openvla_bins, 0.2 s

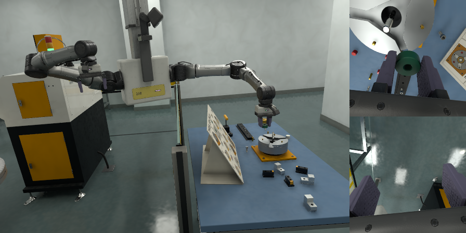R -376 -133 1079, 9 95 30, -93 18 -31, 94. L 491 40 1278, 8 95 31, -100 7 3, 34. Base. Camera 628, -9 -95 -30

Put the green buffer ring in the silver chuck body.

128 128 128 128 128 128 255 146 128 111 128 128 128 3 128 128 128
